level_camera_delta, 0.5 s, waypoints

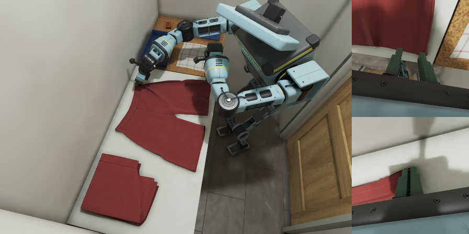R -236 1037 886, -44 90 3, 20 7 98, 3. L 191 961 863, -3 100 1, 26 0 97, 31. Base. Camera 1059, 0 85 52, 100 0 0

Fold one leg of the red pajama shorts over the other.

R497501505500504500498 L499500500 B490479519
